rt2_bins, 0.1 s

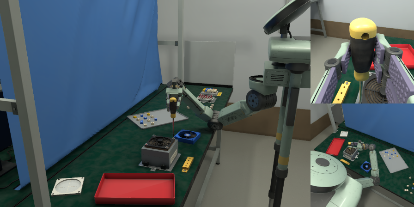R 620 213 269, -24 96 -17, 97 24 1, 32. Base. Camera 257 1463 712, 32 -89 -31, -94 -33 -2

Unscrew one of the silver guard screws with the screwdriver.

0 128 128 126 128 128 128 192 128 128 128
